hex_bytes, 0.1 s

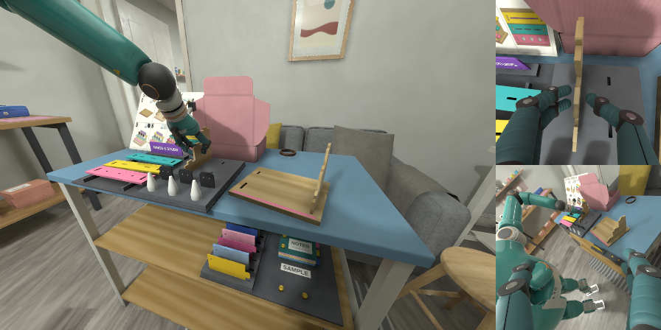R 262 -160 31, -64 55 54, 77 43 46, 126, tips 0 -75 146, 12 74 147, -12 74 147. L -165 170 522, 11 82 56, 96 6 -27, 20, tips 0 19 145, 12 -18 147, -12 -18 147. Base. Head 46 23. Camera 252, 0 40 92, 100 0 0

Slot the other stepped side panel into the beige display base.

800800800800800800000800800800800800800800800800800800800800800800EA3800800800800800800800800800800800800800800
